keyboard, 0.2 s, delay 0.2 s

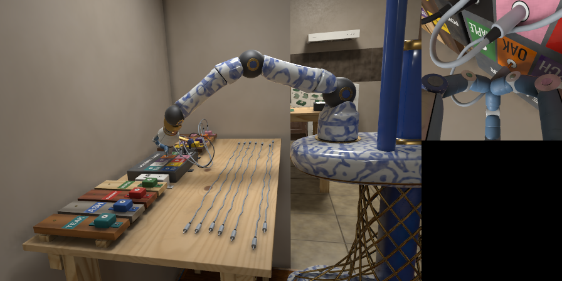R -218 312 1237, -31 65 69, -67 37 -64, 2, tips 0 -9 133, 6 4 130, -8 6 133. Base. Camera 395, -1 23 97, 100 6 0

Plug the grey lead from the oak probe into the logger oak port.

> f2 x2 thumb 0 6 -6 index -8 -5 -7 middle 8 -4 -8
